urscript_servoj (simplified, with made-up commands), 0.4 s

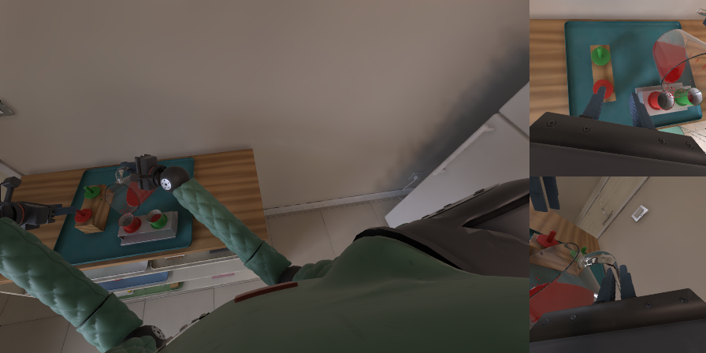R joints 8 -7 -29 102 31 -33 92, 743 225 228, 68 72 -11, 46 -31 83, 9. L joints 11 2 28 116 27 -107 132, 678 431 193, 47 -30 -83, -54 -84 0, 42. Torso joints 916. Base. Camera 128 -25 824, 53 -24 -82, -41 -91 1
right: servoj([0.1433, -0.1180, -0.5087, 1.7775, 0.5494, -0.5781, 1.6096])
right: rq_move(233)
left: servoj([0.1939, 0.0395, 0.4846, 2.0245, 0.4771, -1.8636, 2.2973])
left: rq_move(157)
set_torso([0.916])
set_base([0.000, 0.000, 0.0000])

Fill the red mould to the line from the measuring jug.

right: servoj([0.1429, -0.0987, -0.5507, 1.7972, 0.4397, -0.5204, 1.6602])
right: rq_move(255)
